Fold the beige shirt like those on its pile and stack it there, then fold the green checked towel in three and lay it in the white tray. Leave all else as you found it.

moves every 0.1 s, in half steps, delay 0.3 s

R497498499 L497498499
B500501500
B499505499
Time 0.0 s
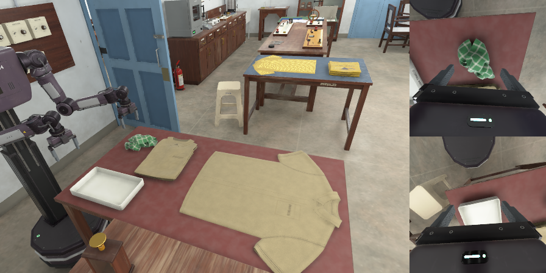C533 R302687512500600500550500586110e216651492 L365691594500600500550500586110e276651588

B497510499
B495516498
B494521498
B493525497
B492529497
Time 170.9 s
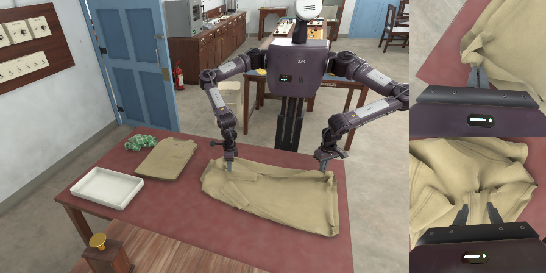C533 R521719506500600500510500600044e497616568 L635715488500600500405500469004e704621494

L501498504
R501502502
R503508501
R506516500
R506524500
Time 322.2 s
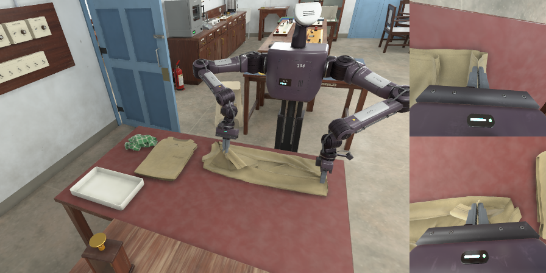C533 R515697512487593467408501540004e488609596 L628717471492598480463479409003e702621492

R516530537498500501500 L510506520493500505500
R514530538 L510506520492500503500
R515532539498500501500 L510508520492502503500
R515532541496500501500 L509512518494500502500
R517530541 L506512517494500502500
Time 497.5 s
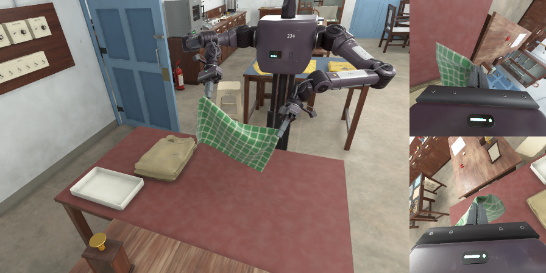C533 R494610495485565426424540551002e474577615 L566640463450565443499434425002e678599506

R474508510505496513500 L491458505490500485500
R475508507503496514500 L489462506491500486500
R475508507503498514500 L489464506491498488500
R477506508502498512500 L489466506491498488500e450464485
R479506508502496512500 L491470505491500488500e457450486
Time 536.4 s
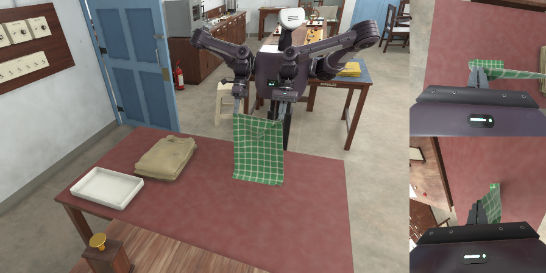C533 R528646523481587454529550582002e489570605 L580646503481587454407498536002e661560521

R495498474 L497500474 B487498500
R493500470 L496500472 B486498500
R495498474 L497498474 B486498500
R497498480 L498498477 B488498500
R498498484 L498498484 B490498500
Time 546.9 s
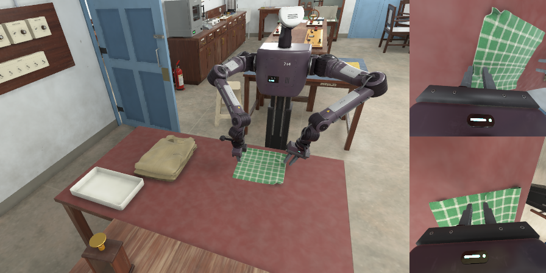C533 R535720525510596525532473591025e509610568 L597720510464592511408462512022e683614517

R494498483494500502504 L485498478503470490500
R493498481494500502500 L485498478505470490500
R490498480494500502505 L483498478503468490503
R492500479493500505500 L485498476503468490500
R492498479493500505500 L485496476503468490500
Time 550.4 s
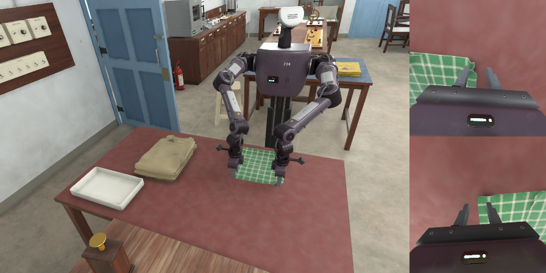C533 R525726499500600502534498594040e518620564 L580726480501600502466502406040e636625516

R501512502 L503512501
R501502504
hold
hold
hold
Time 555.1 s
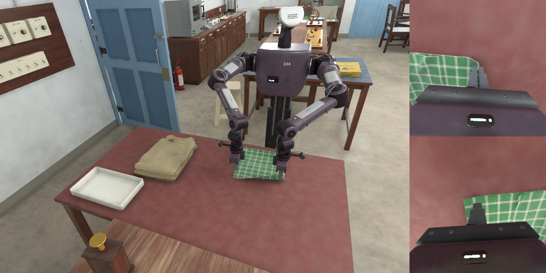C533 R528723507501600502533498594000e509616568 L583723488501600503466503406002e644624514

R492500477504500499540
R492502473506500498500
R493502475506500500500
R495500481504500500500
R496500489
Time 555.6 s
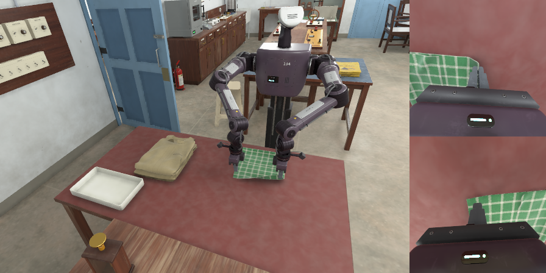C533 R527724504502600504533495594000e515618565 L583723488501600503466503406002e644624514

R497508497500500500500
R499516503
R501520504
R501520504 L501498502
R501518504
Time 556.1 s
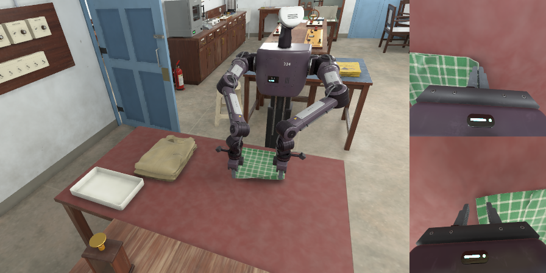C533 R526726499502600508533492594040e523622561 L583724488501600503466503406002e644624514

R501516504
hold
R500500506
R500500506
hold
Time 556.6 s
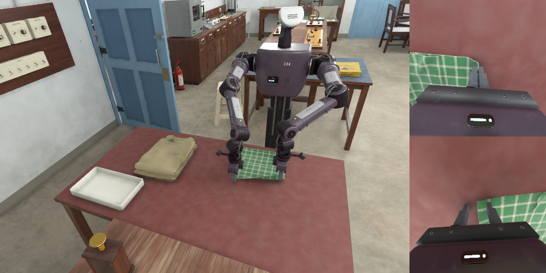C533 R526731499502600507533492594039e525626561 L583723488501600503466503406002e644623514

hold
R500500506500500500495
hold
hold
hold
hold
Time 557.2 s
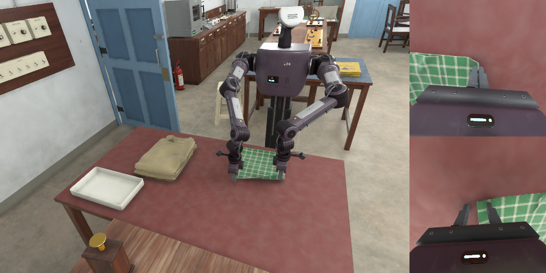C533 R526731499502600507533493594040e525625561 L583723488501600503466503406002e644624514

hold
R500498506502500499495
R501500508
R502500510500502500495
R502500512
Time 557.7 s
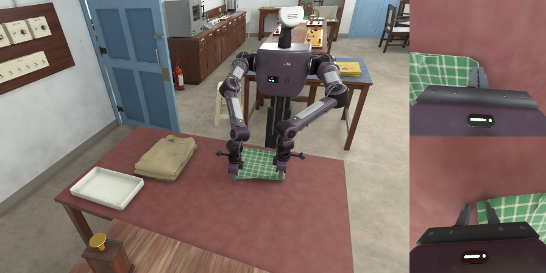C533 R526731499502600507533492594030e525626561 L583724488501600503466503406002e644624514

R503500514500500500495
R503500514
R504500511500500500495
R504500511
R504500511502500499493
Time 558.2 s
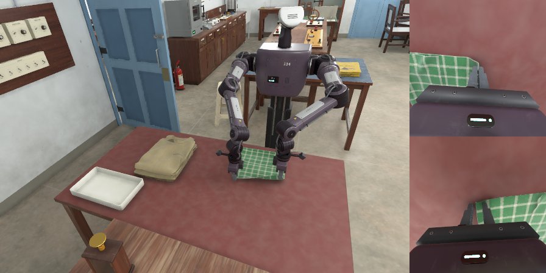C533 R526731500503600507534493594020e523625562 L583724488501600503466503406002e644624514

R502500512
R502500512500500500497
R502500510
R502500510
R502500510
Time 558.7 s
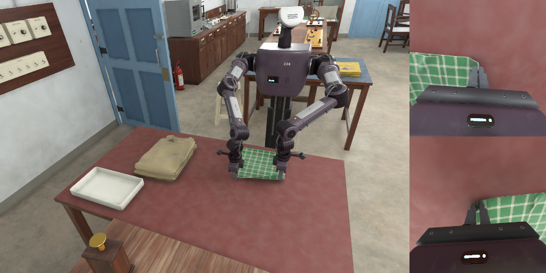C533 R527731502503600508534492594003e521624563 L583723488501600503466503406002e644624514

R503500509
hold
hold
hold
hold
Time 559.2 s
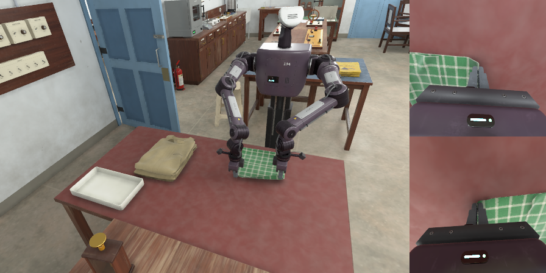C533 R527731503503600507534492594002e519624563 L583724488501600503466503406002e644624514

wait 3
R505490513498500501500
R508480523496500501500
R506472523494500502495
R508470523494500502500 L502496506
R508472523492500503500 L505490513496500501500
R512474526492500503500 L508486521492500503500
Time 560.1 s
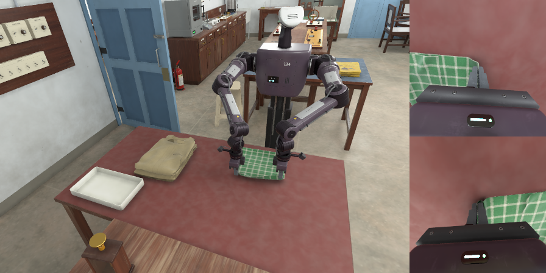C533 R528728506502600505534495594002e513620566 L583724488501600503466503406002e644624514

R510472528492500503500 L510484526492500503500
R511472530492500503500e475478518 L510482528492500503500
R511472530492500503500 L511478530492500503500
R512474532492500503500 L511476530494500502500
R512474532494500502500 L511474530495500504500
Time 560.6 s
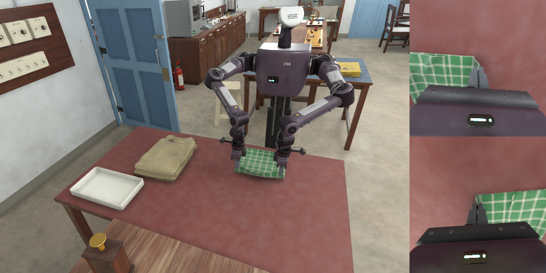C533 R531720513499600497534503594002e503614573 L585720493499600497466497406002e651622513

R511474530494500502500 L512474532495500504500
R511474530494500502500 L512474532494500502500
R512474532495500504500 L512474532494500500500
R512474532495500504500 L512474532494500502500
R512474532494500502500 L511474530494500502500e513484500
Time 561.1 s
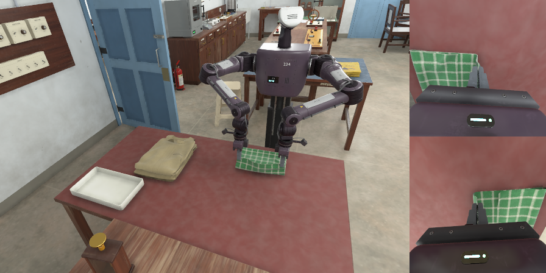C533 R534713521497600491534509594002e497609580 L588713501496600491467490406002e659619513

R511472530494500502500 L511472530494500502500e508472499
R511476530494500502500e496492508 L511476530494500502500e506468500
R512490532494500502500e492494512 L512490532494500502500e504484499
R511504530494500502500e493500509 L512504532494500502500e504500499
R511510530494500502500 L511510530494500502500
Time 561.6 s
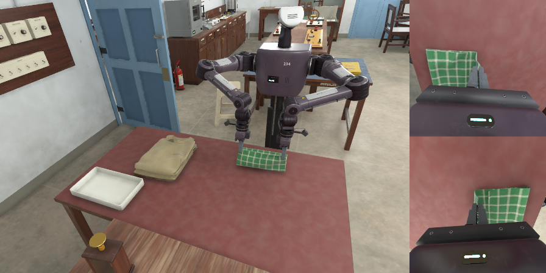C533 R537706529494599486533515593002e493605585 L590706509494599485467484407002e663613513

R511512530494500502500 L513512529494500502500
R511510530492500503500 L513510529492500503500
R512510532492500503500 L512510532492500503500
R512510532492500503500 L512510532492500503500
R511510530494500502500 L511512530492500503500
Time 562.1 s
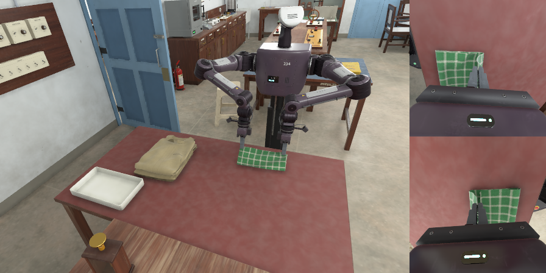C533 R539709537492598480533522592002e491607588 L593709518492598480467478408002e665614513

R511516530492500503500 L511518530492500503500
R512524532493500505500 L512524532492500503500
R512526532493500505500 L511524530493500505500
R513526529491500503500e504518494 L512526532493500505500
R514526531491498503500e504518494 L512526532491500503500
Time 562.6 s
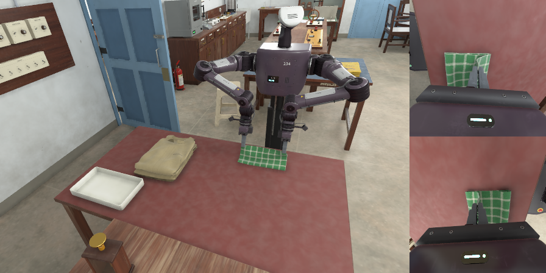C533 R542713546489596474532528590002e490610588 L596713526490596473468471410002e664618513

R511524530491500503500e505522496 L512524532491502503500
R510522526491500503500e507522495 L510522526491500503500
R508518523491500503500e506522498 L508520521491500503500
R508518521492500503500e498530507 L508518521491500503500
R507516519492500503500e495538515 L507516519492500503500e494526507
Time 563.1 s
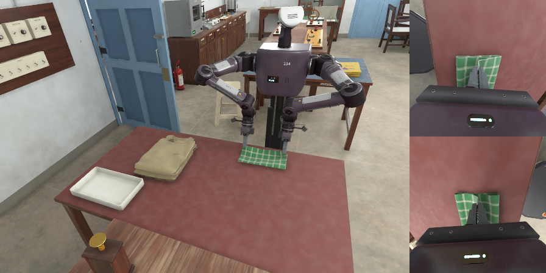C533 R545720553486593466531537588002e491616587 L599720534486593466469463412002e660625513

R505510513e494526513 L505510513
R502502506498500501500 L502502506498500501500
hold
hold
hold
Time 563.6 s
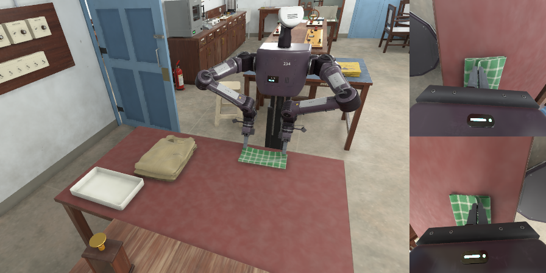C533 R546724557484591461530542586002e490623589 L600724537484591461470458415002e658630514

hold
R503504503506500498500 L503504503508500497500
R504508505513500495514 L504508505515500494515
R504504505517500494510 L502504506517500494510
R502498506517500494522 L502498506517500494522
R503496509517500494500 L503496509517500494500
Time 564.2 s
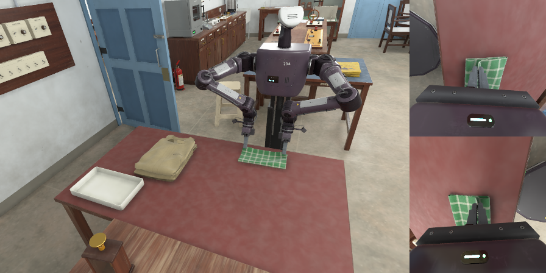C533 R547725557486593466531537588002e490622589 L601725538486593466469463412002e660629514

R504496511516500492529 L505496513516500492532
R505498513516500492500 L505496513516500492500
R506498515517500494522 L505498513515500494516
R506498515517500494500 L506498515517500494500
R507498512515500494500 L506498515517500494500
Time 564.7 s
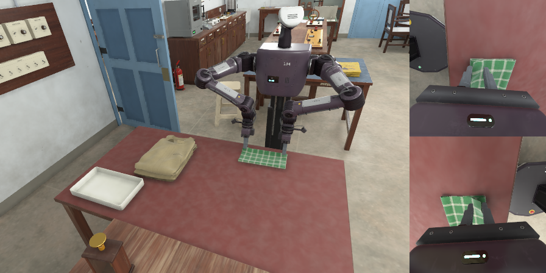C533 R547725560492598481533520592033e489621590 L601725540493598481467480408034e662628514

R503498509509500497500
hold
hold
hold
hold
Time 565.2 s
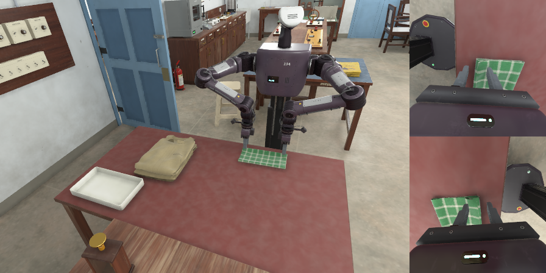C533 R548724562496600492533509594042e489620590 L602725542496600492466491406042e664627514

R501512497498500501500 L500512500498500501500
R502524495496500500500 L497524499496500500500
R501524497e504508494 L497522499e485506501
R500518500498502501500e504506494 L499518503
R501512502e503506497 L501512502
R501508504 L503508503
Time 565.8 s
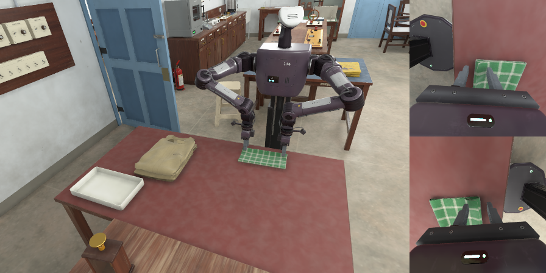C533 R548728561497599490533510594042e490622589 L602728542497599490466489406042e662629514

L503504501
R503500501
hold
hold
R502500499500500500496 L500502500498500501495
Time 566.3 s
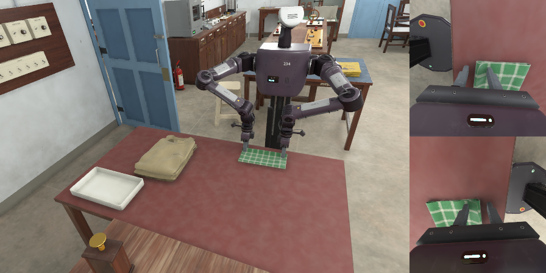C533 R548730561496599490534511593042e490623589 L602730542497599490466489406042e661630514

hold
hold
R501500502
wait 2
R501500502500500500495 L500500500500500500496
R500500500498500501500 L499500498498500501500
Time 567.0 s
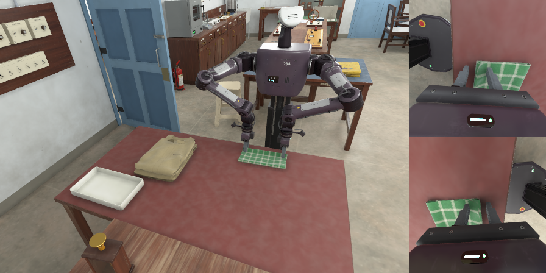C533 R548731561496599490534511593038e490623589 L601731542496599489466489407037e661630514

R499500496496500501495 L499500496496500501495
R499500496 L499500496
R499498496496500501495 L500500496496500501495
R498498494 L500500494494500502500
R499500496496500501493 L500500496494500502495
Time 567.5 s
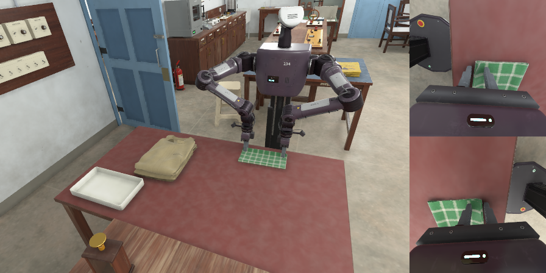C533 R548731561496599489534512593028e490623589 L601731541496599489466488407029e661630514

R499500496494500502500 L498500494494498502500
R499498498494500502496 L499500496494500502492
R499498496492500503500 L498500494492500503500
R499500496492500503497 L499500496492500503497
R500500496491500503500 L499500496491500503500
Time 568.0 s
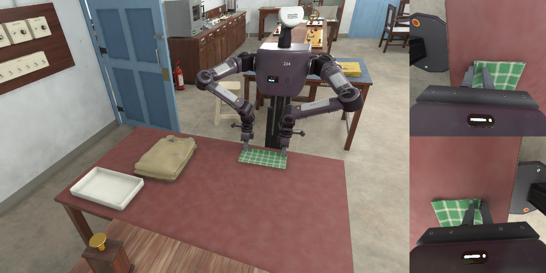C533 R548731559495599485534516593012e490623589 L601730540495599484467483407013e661630514

R500498496489500504497 L499500496489500504497
R499498496491500503500 L500500496491500503500
R499500496492500503500 L500500496492500503500
R499500496
hold
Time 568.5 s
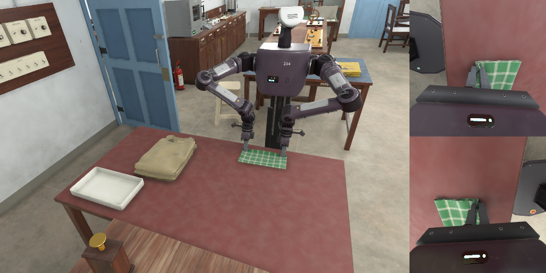C533 R547730558492597476533525591005e490624590 L600730539492597476467475409007e660631515

R500500500501500502496
hold
L502502499
R500502500
hold
